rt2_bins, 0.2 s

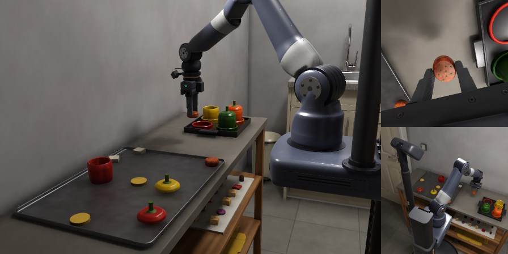R 530 -177 127, -1 0 -100, 1 -100 -1, 39. Base. Camera -5 1082 461, 38 -88 -28, -92 -39 -3

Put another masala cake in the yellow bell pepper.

0 131 90 128 128 128 128 168 128 128 128
